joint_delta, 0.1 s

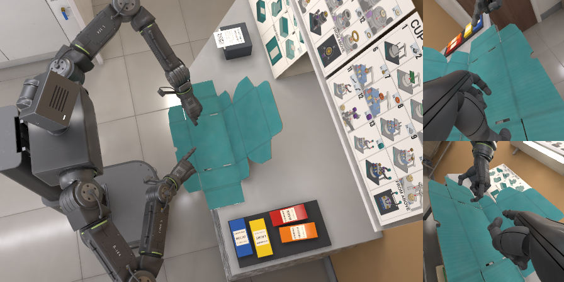R joints 44 68 -76 141 15 -40 53, 390 -107 74, 25 23 -94, 70 62 34, 0, tips 33 70 72, 22 118 85, 4 30 61, -8 28 56, -16 27 61. L joints 100 46 -124 114 89 -29 -6, 447 102 49, -2 6 -100, -33 94 6, 40, tips 13 -4 97, 12 -75 98, 5 -37 63, -8 -34 55, -18 -33 50. Torso joints 765. Base. Camera 395 -561 1534, 7 34 -94, 97 -23 -1

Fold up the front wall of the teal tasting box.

R500500500500500500500510t499463528i494484513m500503500r500500500l501501498 L500500500500500500501501t500500500i500500500m500500499r501500500l500500499 B500500500
